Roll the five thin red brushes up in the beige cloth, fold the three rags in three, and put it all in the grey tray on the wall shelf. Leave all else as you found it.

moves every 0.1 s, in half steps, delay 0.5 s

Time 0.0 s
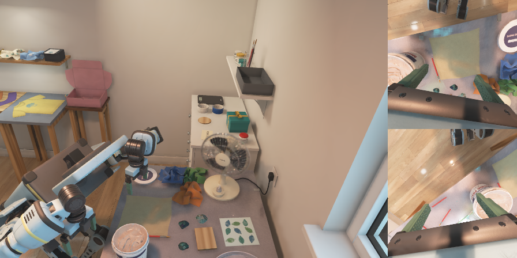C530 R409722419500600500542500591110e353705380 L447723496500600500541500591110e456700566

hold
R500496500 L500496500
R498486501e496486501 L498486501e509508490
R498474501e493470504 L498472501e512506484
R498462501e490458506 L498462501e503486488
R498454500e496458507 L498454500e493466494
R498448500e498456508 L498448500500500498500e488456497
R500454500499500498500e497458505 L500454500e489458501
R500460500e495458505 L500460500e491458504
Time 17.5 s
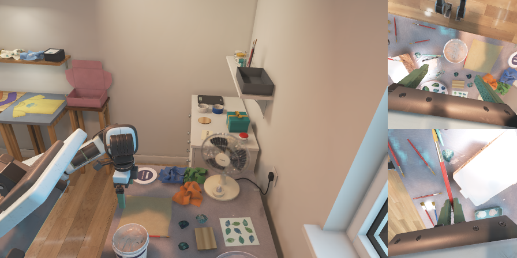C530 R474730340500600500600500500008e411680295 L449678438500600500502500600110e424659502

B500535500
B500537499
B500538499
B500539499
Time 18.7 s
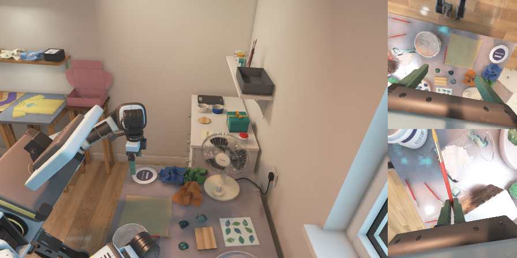C530 R475730385500600500600500500008e412680340 L450678484500600499502501600110e425659547

B500534500
B500532499
B500529499
B500527500
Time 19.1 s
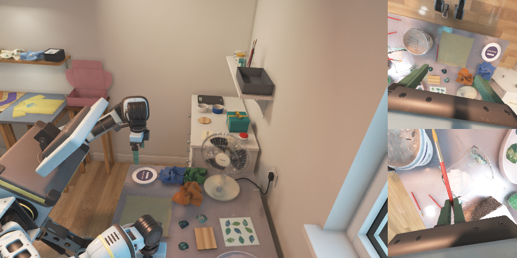C530 R475730401500600500600500500008e412680357 L451678500500600499502501600110e426659563

B500525500
B500522500
B500519500
B500516500
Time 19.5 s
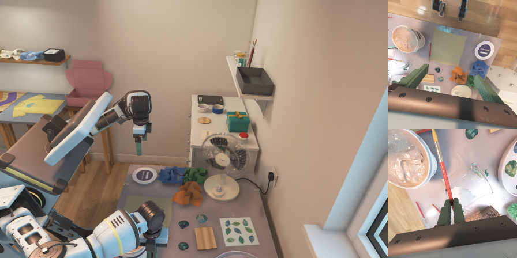C530 R475730415500600500600500500008e412680370 L451678514500600499502501600110e426659577

B500513500
B500510500
B500507500
hold
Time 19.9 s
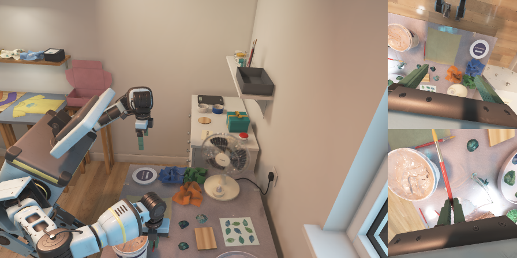C530 R475730425500600500600500500008e412680380 L452678524500600499502501600110e426659587

hold
hold
R498508533
R495514569
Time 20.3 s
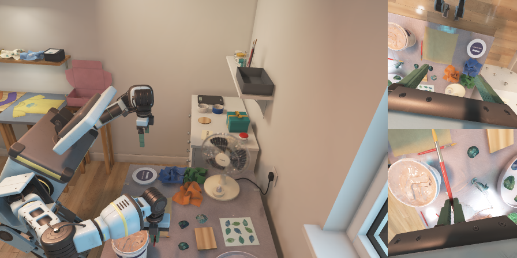C530 R475730429500600500600500500008e412680385 L452678528500600499502501600110e427659591

R493518585500502500500
R494518583
R494520581
R494518581e532496547
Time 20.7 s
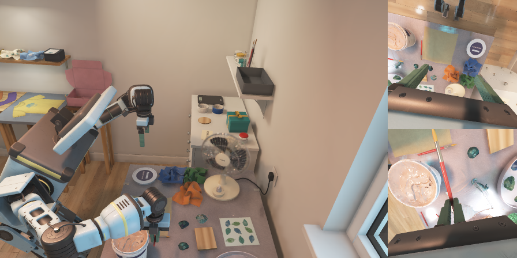C530 R475731431500600500600500499008e413680386 L452678528500600500502500600110e427659591

R494518581500502500500e528494546
R494518581
R493522577502502500500
R492530572
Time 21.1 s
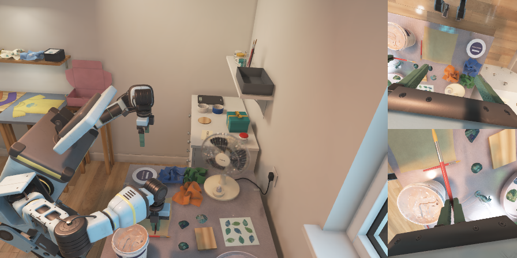C530 R474735449500600500600500499008e420681394 L452678528500600500502500600110e427659591

R494538565
R494548558
R492556550
R491560543
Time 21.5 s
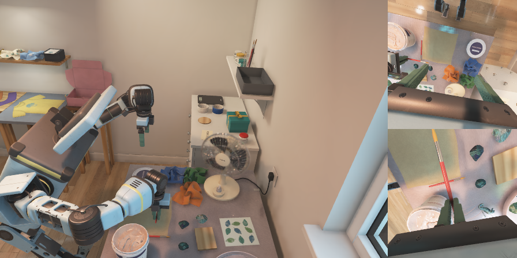C530 R472739466500600500600500497008e427681405 L452678528500600499502501600110e427659591

R495558538
R496556534e511520530
R496552524e509522523
R496546516e506522516
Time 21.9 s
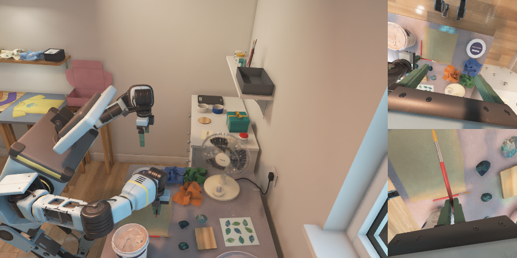C530 R471749479499600500600501497008e431686414 L452678528500600499502501600110e427659591

R499544506
R500542502
R500538500
R498534500
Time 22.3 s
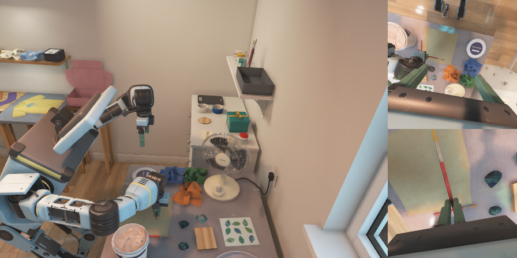C530 R470761486499600500600500497008e434691420 L452678528500600499502501600110e427659591

R500526500
R500522500
R500516500
R500512500
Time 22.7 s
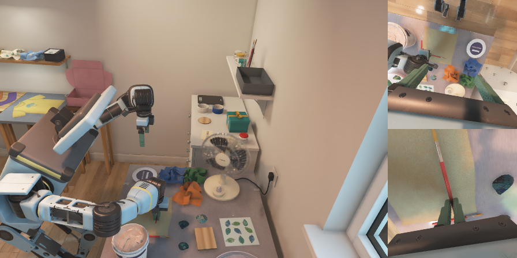C530 R470770487499600500600501497008e434696421 L452678528500600499502501600110e427659591

R500506500
hold
hold
R500504500
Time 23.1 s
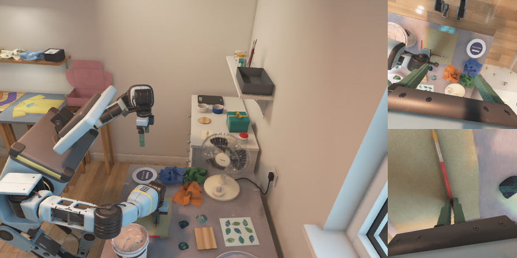C530 R470775487500600500600501497008e435699422 L452678528500600499502501600110e427659591

R500506500
R500506500
hold
hold
R500502500500500500511
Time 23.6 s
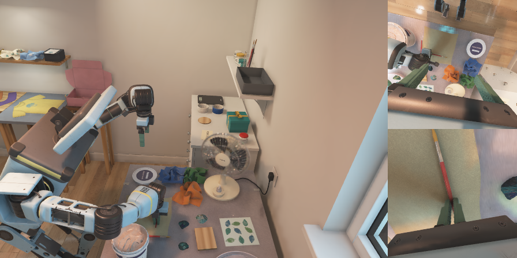C530 R470776487500600500600500497008e435699422 L452678528500600499502501600110e427659591

R500498500
hold
R500498500
hold
hold
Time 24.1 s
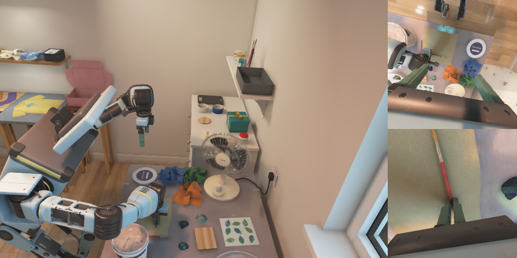C530 R470776487500600500600500497010e435699422 L452678528500600499502501600110e427659591

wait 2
R500486500
R500474498
R500470498
R501474496500498500500
R503480495500486500500
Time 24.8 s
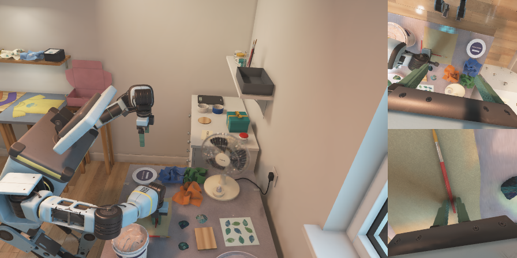C530 R470776487500600500600500497019e435699422 L452678528500600499502501600110e427659591

R506486493500472500500
R506490491500466500500
R507492489500464500500
R507494489500464500500
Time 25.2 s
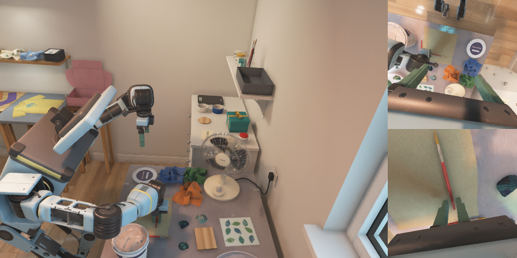C530 R470771487500600500600500497019e434696421 L452678528500600499502501600110e427659591

R509494490500466500500
R509494490500466500500
R507494489500466500500
R507496489500466500500
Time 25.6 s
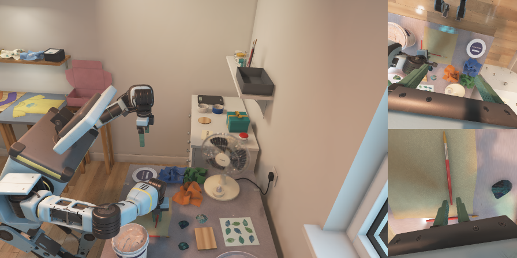C530 R471768485500600500599500517019e434695419 L452678528500600499502501600110e427659591

R507496487500464500500
R507494487500464500500e499492496
R507494489500466500500
R507494489498466500500
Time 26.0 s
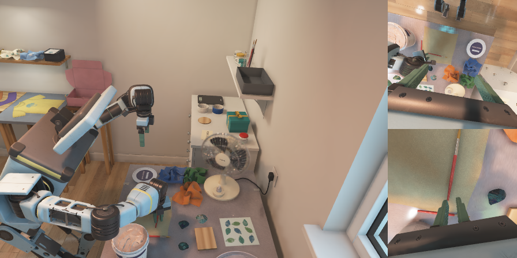C530 R473766483500600500591500542019e434695418 L452678528500600499502501600110e427659591

R507496489500466500500
R507496487500466500500
R506498485500466500500
R502502482500464500500
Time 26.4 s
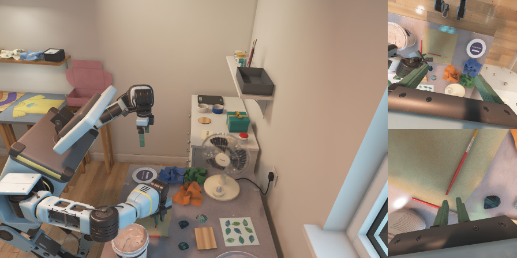C530 R474765480500600500577500564019e433694417 L452678528500600499502501600110e427660591

R499506479500464500500
R498510477500466500500
R498510475500466500500
R498512475500466500500
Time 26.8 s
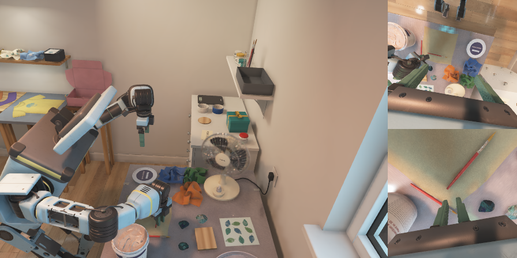C530 R476764478500600500558500582019e433695415 L452678528500600499502501600110e427659591

R498512475500466500500
R498512475500464500500
R498510477500466500500
R498506485500480500500
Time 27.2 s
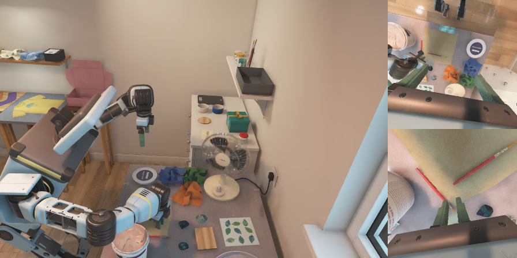C530 R475766473500600500535500594019e431696411 L452678528500600499502501600110e427659591

hold
hold
hold
hold
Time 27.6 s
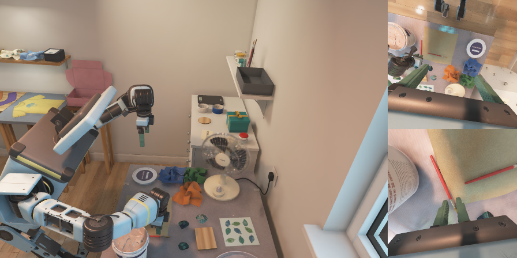C530 R475768468500600500509500600019e429697407 L452678528500600499502501600110e427659591

R497518503
R497536505
R497538503e504512509
R500526500
R500512500
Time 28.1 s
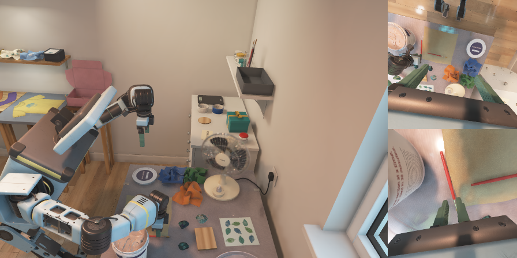C530 R475769467500600500503500600019e429697406 L452678528500600499502501600110e427659591

hold
hold
R500500500500500500496
hold
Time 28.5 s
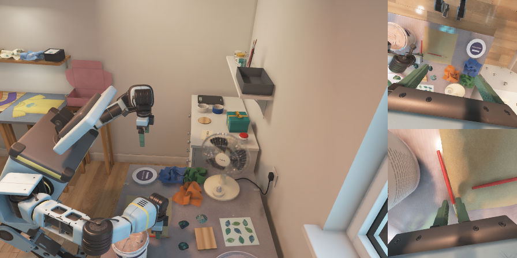C530 R474775467500600500503500600019e430700407 L452678528500600499502501600110e427659591

R500500500500500500496
hold
R500500500498500500497
hold
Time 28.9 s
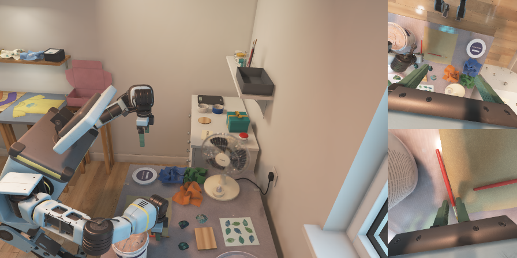C530 R474776467500600500503500600015e430700407 L452678528500600499502501600110e427659592

hold
hold
R500486502502500500497
R501472502
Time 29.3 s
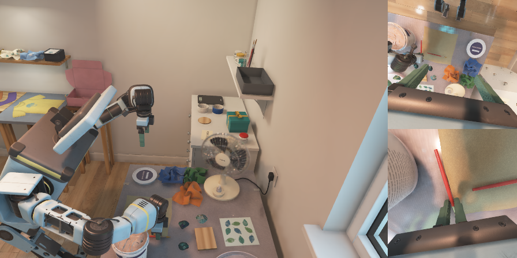C530 R474776467500600500503500600010e430700408 L452678528500600499502501600110e427659592

R501466504500500500500
R501470504
R499480504
hold
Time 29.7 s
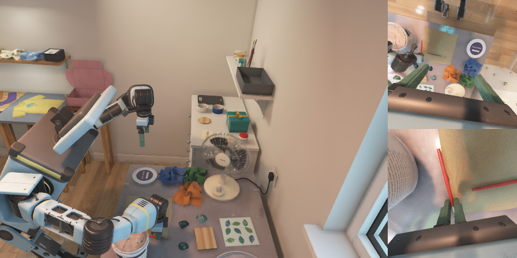C530 R474775467500600500503500600009e430700408 L452678528500600499502501600110e427659592

R500500500
hold
R500500502500502500500
R497498512500510500500
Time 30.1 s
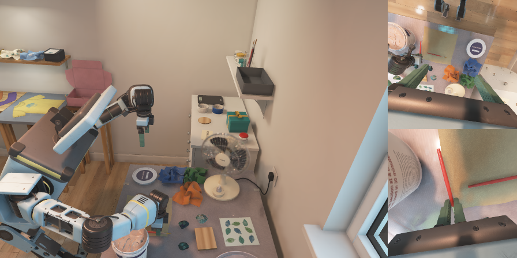C530 R474769468500600500503500600009e430697407 L452678528500600499502501600110e427659592

R497496522500522500500
R498494526500528500500
R498494524500526500500
R498496516500516500500
hold
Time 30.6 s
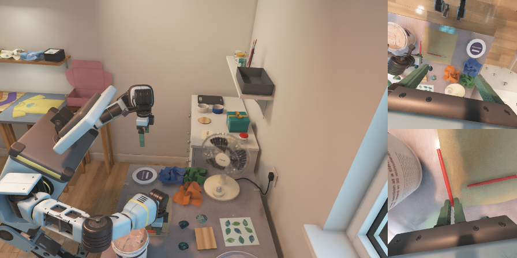C530 R474768469500600500507500600009e430697408 L452678528500600499502501600110e427659592

hold
hold
R499500506500514500500
R495500513500530500500
